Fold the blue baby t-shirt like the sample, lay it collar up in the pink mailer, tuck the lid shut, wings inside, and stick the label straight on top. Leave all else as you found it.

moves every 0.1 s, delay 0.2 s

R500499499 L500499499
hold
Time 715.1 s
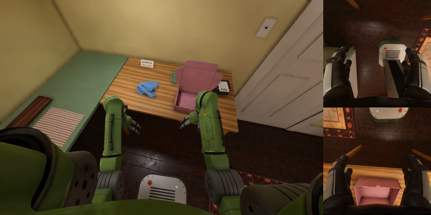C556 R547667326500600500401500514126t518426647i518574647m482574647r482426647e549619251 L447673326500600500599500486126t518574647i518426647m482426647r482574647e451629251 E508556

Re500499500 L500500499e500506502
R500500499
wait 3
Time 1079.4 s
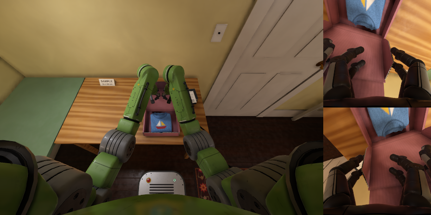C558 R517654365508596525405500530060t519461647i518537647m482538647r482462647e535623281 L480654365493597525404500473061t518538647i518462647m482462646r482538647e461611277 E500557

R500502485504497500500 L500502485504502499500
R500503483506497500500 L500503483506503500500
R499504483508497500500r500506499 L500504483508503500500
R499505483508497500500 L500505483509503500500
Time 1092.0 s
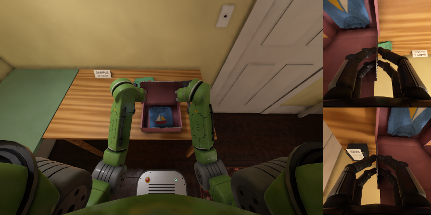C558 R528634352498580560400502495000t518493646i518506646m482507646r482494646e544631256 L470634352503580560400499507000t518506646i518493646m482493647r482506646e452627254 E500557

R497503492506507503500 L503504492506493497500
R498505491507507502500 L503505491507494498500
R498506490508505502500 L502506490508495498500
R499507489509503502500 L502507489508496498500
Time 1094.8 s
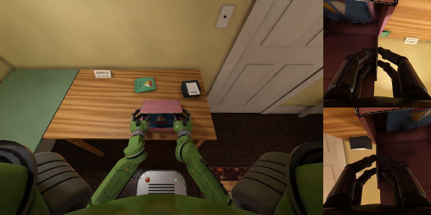C557 R526652335503530595400495505000t518493646i518506646m482507646r482494646e569637213 L471652336498530595400506496000t518506646i518493646m482493647r482506646e427634214 E500557

R500511496509500501500 L500511496508499500500
R499511497508500501500 L501511497508500500500
R499508497506500500500 L501509497507500500500
R499506498505500500500 L501506498505500500500
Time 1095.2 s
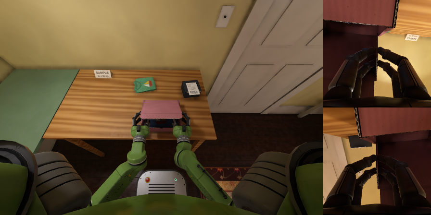C557 R526657333503517598400494504000t518493646i518506646m482507646r482494646e573637213 L471657334498518598400506497000t518506646i518493646m482493647r482506646e424635214 E500557

L500504499
hold
hold
hold
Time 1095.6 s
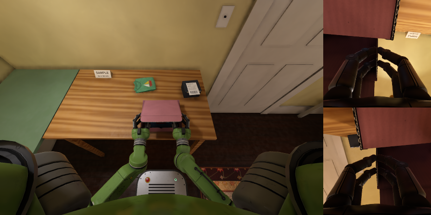C558 R526659333503514599400493504000t518493646i518506646m482506646r482494646e573637213 L471658333498514599400506497000t518507647i518493646m482493647r482507647e423636214 E500557

Lt500491496i500513494m500514494r500487494
Lt500499500i500501500m500501500r500499500
Lt500501500i500499500m500499500r500501500
Lt500501500i500498500m500498500r500501500
Lt500501499i500498499m500498499r500501499
Lt500502499i500497499m500498499r500502499
Lt500508499i500491500m500491499r500508499
Lt500512499i500489501m500489500r500513499
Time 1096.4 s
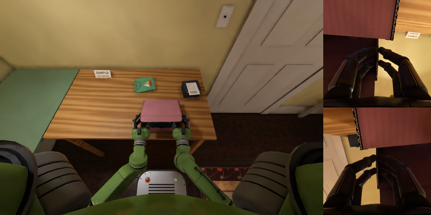C557 R526658333503514599400493504000t518493646i518506646m482506646r482493646e573637213 L471658333498514599400506497003t518510647i518491646m482491647r482509647e423636214 E500557

Lt500511499r500510500
Lt500505500r500505501
Lt500500501
Lt500497500
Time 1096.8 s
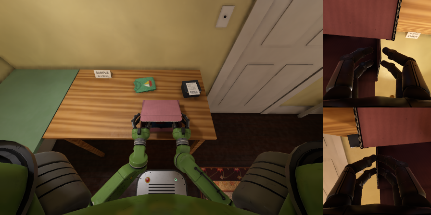C558 R526658333503514599400494504000t518493646i518506646m482507646r482494646e573637213 L471658333498514599400506497026t518523646i518480646m482480647r482521646e423636214 E500557

Lt500498500
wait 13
L500500501
hold
hold
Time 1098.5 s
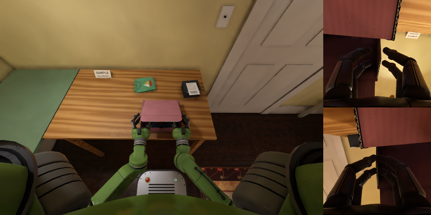C558 R526658333503514599400494504000t518493646i518506646m482507646r482494646e573637213 L471658333498514599400506497024t518520646i518480647m482480647r482520647e423636214 E500557

hold
L501499490t500506500i500494500m500494500r500506500
L501498479t500511500i500489500m500489500r500511500
L501497473t500516500i500484500m500484500r500516500
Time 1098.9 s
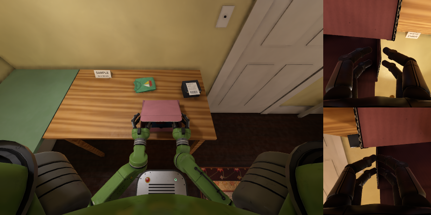C558 R526658333503514599400494504000t518493646i518506646m482507646r482494646e573637213 L472658330498515599400506497030t518523646i518477647m482477647r482523647e421635214 E500557

L498497474t500517500i500482500m500482500r500518500
L487498483498495499500t500518500i500481500m500481500r500519500
L476499493495489499500t500518500i500481500m500481500r500519500
L469499499493487499500t500518500i500481500m500481500r500519500
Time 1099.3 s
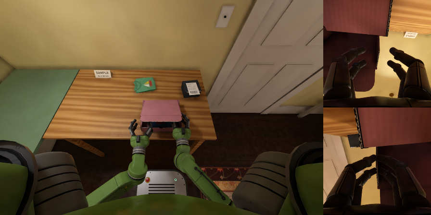C558 R526658333503514599400494504000t518493646i518506646m482507646r482494646e573637213 L468657322494517598401507492071t518544647i518457647m482457647r482543647e410631217 E500557

L466497501492487499500t500516500i500482499m500482499r500518499
L466495503490488498500t500512500
L468493506488489498500i500493500
Rt500516492m500473484 L474490509487489497500
